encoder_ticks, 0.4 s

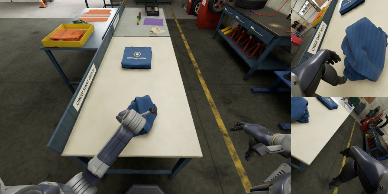R joints 96 15 -39 128 41 -109 -31, 306 -387 195, 0 0 -100, 100 0 0, 96, tips 15 -12 123, 21 106 124, 4 106 125, -13 107 122, -28 104 102. L joints 3 15 -42 102 -24 -99 62, 445 84 96, 0 0 -100, -87 -50 0, 56, tips 15 -15 125, 21 -84 125, 4 -86 125, -12 -86 122, -27 -87 109. Torso joints 640. Base. Head 0 49. Camera 110 -1 699, 66 0 -75, 0 -100 0
3135,2213,1604,3500,2519,810,1695,96,15,-12,123,21,106,124,4,106,125,-13,107,122,-28,104,102,2077,2223,1571,3210,1771,925,2757,56,15,-15,125,21,-84,125,4,-86,125,-12,-86,122,-27,-87,109,640,0,0,2048,2047,2602

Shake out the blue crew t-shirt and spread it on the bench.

3135,2213,1604,3500,2519,809,1695,96,15,-12,123,21,106,124,4,106,125,-13,107,122,-28,104,102,2058,2217,1578,3128,1752,961,2848,62,15,-8,125,21,-86,125,4,-86,125,-12,-85,122,-28,-88,109,640,0,0,2048,2047,2602
